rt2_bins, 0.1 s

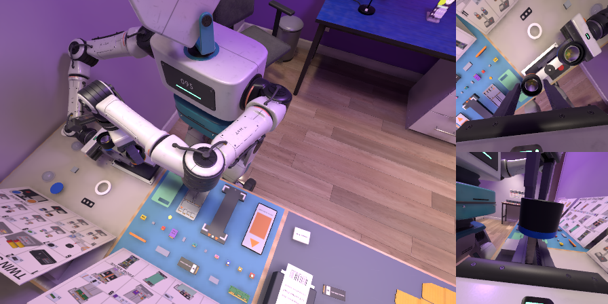R 379 -120 84, -15 98 -8, 99 15 0, 20. L 368 -69 171, 1 1 -100, -38 -93 -1, 62. Base. Camera 495 387 826, -41 -27 -87, -58 81 2

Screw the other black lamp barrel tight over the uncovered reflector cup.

0 128 128 128 128 128 128 176 128 128 128 128 128 128 120 128 128 128
